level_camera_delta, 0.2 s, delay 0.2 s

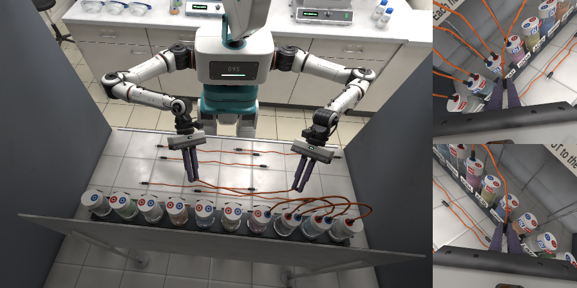R -78 751 349, 15 67 -73, -83 -32 -46, 11. L 298 752 313, -28 67 -68, -73 32 61, 11. Base. Camera 907, 1 83 55, 100 -1 0

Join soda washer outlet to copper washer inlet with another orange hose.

R503473479478520482489 L463473484482480522489 B500500500
